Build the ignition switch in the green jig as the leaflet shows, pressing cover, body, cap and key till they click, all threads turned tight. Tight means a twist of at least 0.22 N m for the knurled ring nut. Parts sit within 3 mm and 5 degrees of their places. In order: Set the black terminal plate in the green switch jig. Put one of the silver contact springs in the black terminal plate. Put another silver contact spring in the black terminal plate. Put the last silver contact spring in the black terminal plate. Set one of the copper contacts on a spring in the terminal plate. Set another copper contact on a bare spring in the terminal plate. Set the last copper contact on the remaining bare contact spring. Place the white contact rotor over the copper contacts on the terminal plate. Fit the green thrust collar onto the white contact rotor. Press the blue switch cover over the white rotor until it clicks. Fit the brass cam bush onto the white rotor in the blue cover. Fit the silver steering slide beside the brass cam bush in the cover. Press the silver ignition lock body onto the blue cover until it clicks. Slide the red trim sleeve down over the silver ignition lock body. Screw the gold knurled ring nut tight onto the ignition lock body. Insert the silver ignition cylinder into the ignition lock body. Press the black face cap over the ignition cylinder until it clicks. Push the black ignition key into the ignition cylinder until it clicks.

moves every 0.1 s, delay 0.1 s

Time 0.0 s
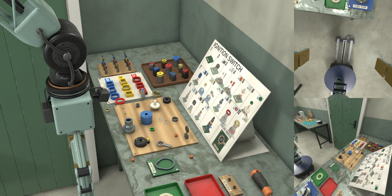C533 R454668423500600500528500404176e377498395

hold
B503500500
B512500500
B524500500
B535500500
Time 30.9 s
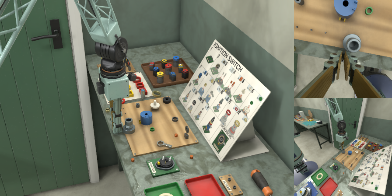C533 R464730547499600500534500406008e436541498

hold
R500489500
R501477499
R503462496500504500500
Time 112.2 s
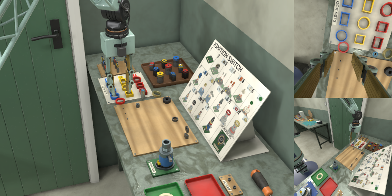C533 R465717595500600498595500532054e429557515

R499516503
R499508501
R500505500
hold
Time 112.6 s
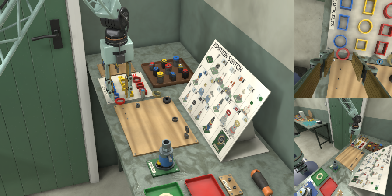C533 R465723597500600500595500531054e429560516

hold
hold
R500503501
R499506501499500501500
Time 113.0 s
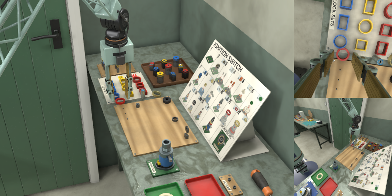C533 R465724597500600500595500531054e429560516

R499508501
R500507501
R500505500
R500504500
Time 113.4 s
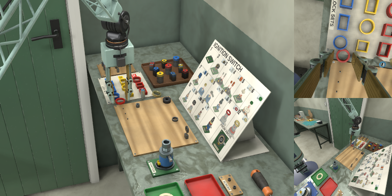C533 R464727597499600499595501531054e430562518

R500503500
hold
R500500500500500500485
hold
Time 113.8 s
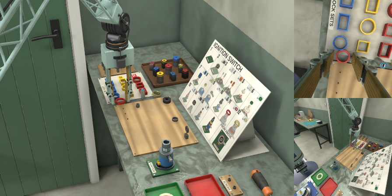C533 R464728597499600500595501531054e430563518

hold
hold
hold
hold
R500490500
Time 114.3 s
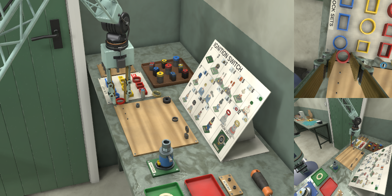C533 R464728597499600499595501531042e430563518

R501477499
R504462493
R508455484
R516457469
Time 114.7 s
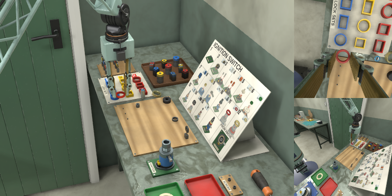C533 R466714594500600500595500531042e429553511

R523465455500501500500
R527476447
R528482444
R529488443
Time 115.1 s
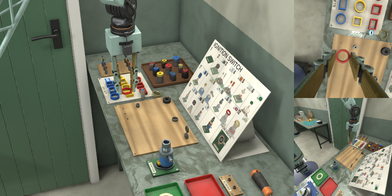C533 R476702572500600502595499530042e433536495

R530492442497501500500
R530495441
R530496441498501500500
R530497441
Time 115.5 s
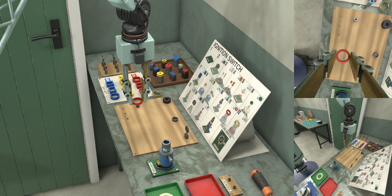C533 R487699547500600502596499529042e440527481

R530499441
R530500442
R530501442498501500500
R529501444
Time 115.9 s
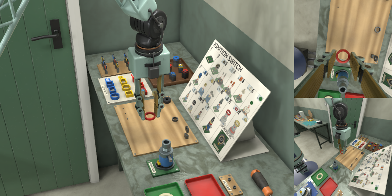C533 R499698522500600502596500529042e448522466

R527501448
R522501456
R518503465497501499500
R512505476
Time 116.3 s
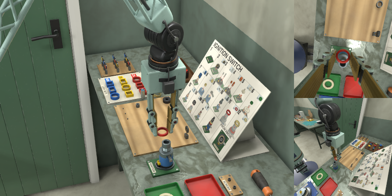C533 R508698502499600502596500528042e454519456

R507506486
R504505494
R501504499
R500502500
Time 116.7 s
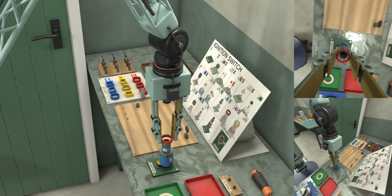C533 R510700499500600500596500527042e456520455

hold
hold
R500502500
R500504500
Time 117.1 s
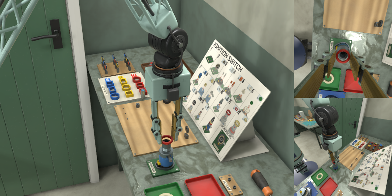C533 R510701499500600500596500527042e456520455

R500505500
R500506500
R500509500
R500512500
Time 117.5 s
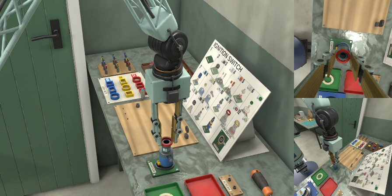C533 R510704499500600500596500527042e457522457

R500515500
R500518500
R500517500
R500512500
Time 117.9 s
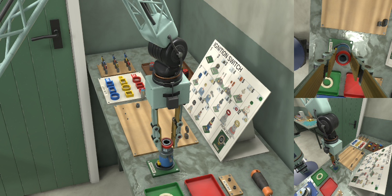C533 R510710499500600500596500527041e460525459

hold
hold
hold
hold
R500495500
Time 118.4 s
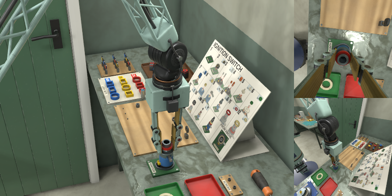C533 R510711499500600500596500527041e461526459

R500490500
R500487499
R500487500
R500488500
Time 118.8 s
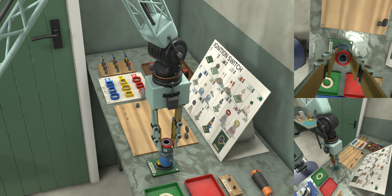C533 R510707498500600500596500527041e458523457

R500488500
R500487500
R500488500
hold
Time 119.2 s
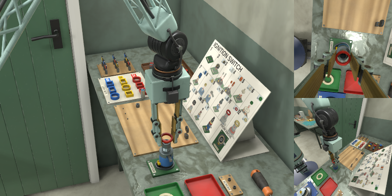C533 R510701499500600500596500527041e456520455

hold
hold
hold
R500507500495500499500
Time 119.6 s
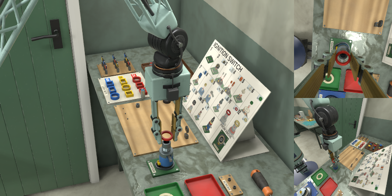C533 R510700499500600500596500527041e456520455

R500513501490500497500
R500515502491500496500
R500510500494500497500
R500509499
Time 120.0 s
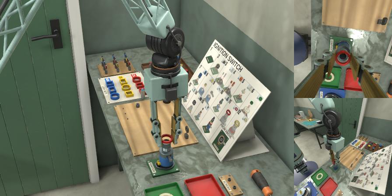C533 R510705499503599489596500527041e456525463

R500512501
R500515500
R500518500
R500518500
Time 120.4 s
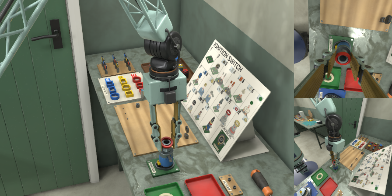C533 R510710499504599488596500527041e458528465

R500515499
R500512499
hold
hold
